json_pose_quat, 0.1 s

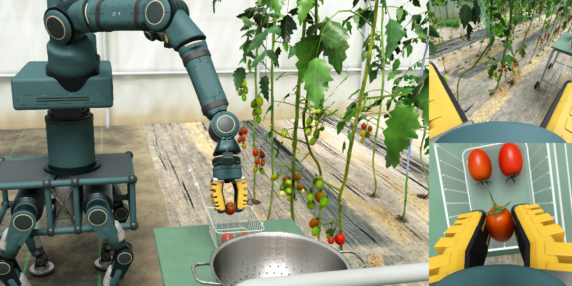R 440 -705 617, -1 -48 -88, -100 1 0, 22. L 485 422 908, 56 -82 -7, -83 -56 -4, 87. Camera 167 -1842 1126, 19 94 -29, 98 -20 2
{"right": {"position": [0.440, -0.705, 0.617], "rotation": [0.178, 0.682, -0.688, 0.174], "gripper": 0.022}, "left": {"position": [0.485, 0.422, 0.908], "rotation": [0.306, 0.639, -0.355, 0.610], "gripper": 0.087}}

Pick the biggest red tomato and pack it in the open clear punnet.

{"right": {"position": [0.441, -0.718, 0.592], "rotation": [0.172, 0.685, -0.686, 0.173], "gripper": 0.013}, "left": {"position": [0.486, 0.421, 0.908]}}
